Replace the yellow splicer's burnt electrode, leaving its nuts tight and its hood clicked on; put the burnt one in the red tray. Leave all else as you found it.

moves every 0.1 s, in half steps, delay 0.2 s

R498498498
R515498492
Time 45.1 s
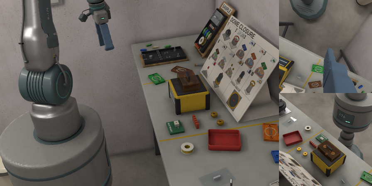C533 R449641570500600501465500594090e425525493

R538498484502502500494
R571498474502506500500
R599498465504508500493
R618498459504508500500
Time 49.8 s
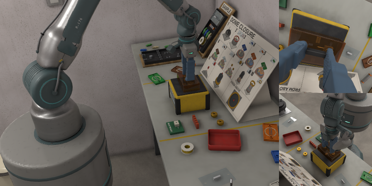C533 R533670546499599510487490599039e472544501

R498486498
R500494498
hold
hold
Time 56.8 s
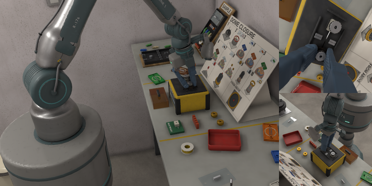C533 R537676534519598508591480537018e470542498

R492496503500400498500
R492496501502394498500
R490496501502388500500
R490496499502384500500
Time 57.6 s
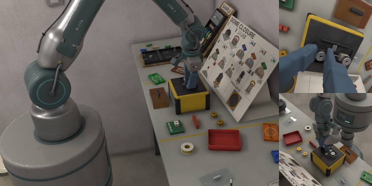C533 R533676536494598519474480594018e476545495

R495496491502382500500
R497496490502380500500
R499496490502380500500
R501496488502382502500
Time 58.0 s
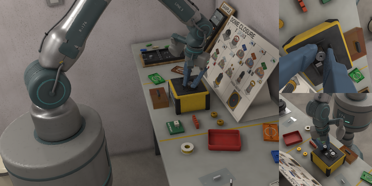C533 R531676534481598507409480536018e480550499

R503496490502382502500
R505496491502382502500
R507496491502380500500
R509496493500380500500
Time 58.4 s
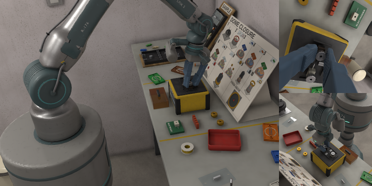C533 R531676532481598493408480467018e480551502

R511496495500382500500
R510496497500382500500
R510496497500382500500
R510496499500382500500
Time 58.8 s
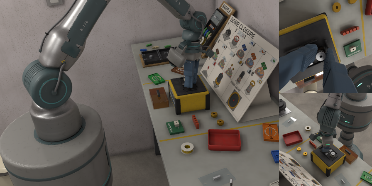C533 R533676530494598480471479407018e476550505

R508498501500394500500
R506498503500418500500
R502498500500450502500
R500498500500478502500
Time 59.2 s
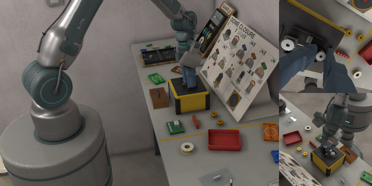C533 R536676531510598482544479413018e472546504

hold
hold
R498498498500500498510
R498498498500500498508
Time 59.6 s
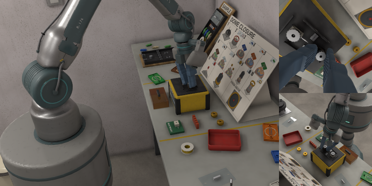C533 R536676531512598483557479421018e472546504

hold
hold
R498498498500506500500
R497496494500530500500
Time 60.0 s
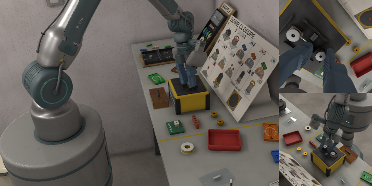C533 R536676531513598483557479421027e472546504

R493496491500560500500
R489496491500592500500
R485498494500612500500
R484498498500622500500
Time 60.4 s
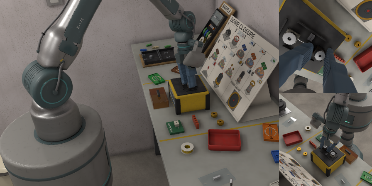C533 R536676530509598481540479411027e473547504

R484498502500624500500
R485496506500626500500
R485496508500626500500
R487498511500624502500
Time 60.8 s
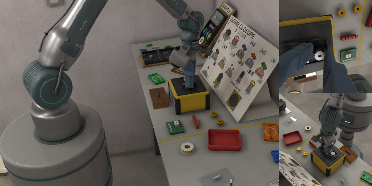C533 R533676530493598481462480410027e477550504

R491498511500624500500
R494498513500624500500
R498498514500626500500
R502498514502626500500
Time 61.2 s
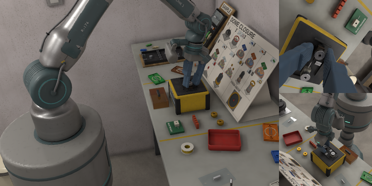C533 R531676532480598493407479471027e480551501

R507498513500624500500
R507496511500624500500
R509496509500624500500
R511498507500624498500
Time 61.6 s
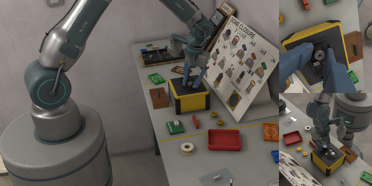C533 R532676535484598513424479562027e479548496

R516498504500624498500
R514498500498622500500
R515496496498620500500
R511498495500612498500
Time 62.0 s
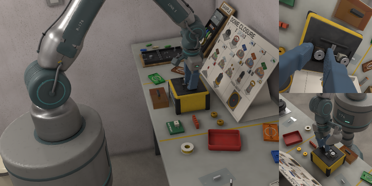C533 R534676537500598521499479598027e475544495

R509498493500604498500
R507498491500598500500
R507498489498594500500
R503498488498592500500
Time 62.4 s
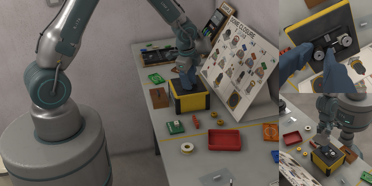C533 R537676536514598516567479571027e471542496

R501496488498584498500
R497496490500572498473
R495498491500548500500
R496498496500522500500
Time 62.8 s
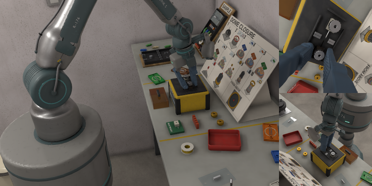C533 R538676534521598505596479521027e470542499

hold
hold
R500498500500482500500
R498498504500454500500
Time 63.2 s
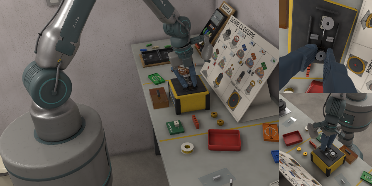C533 R537676533521598502598479506019e469542499

R497498506500428500500
R495498507500414500500
R493496507500408500500
R493496505500406500500
